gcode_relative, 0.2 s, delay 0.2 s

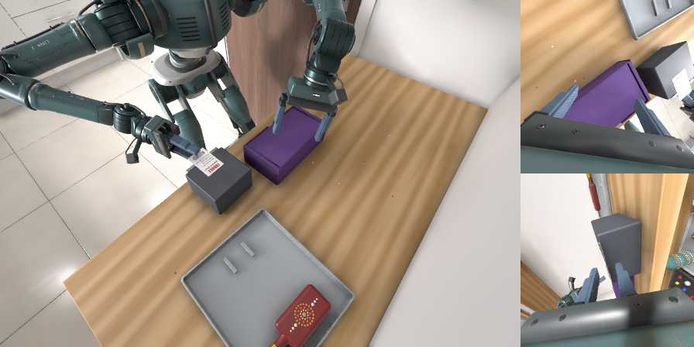R 441 -271 77, 91 38 -17, -17 -2 -98, 30. L 581 -52 118, 3 -34 -94, -64 -73 24, 100. Base. Camera 836 -390 545, -43 36 -83, 65 76 -1

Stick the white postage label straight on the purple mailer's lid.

T1 G91 G1 X0.0 Y0.0 Z0.0 A0.0 B0.0 C0.0 S0.3
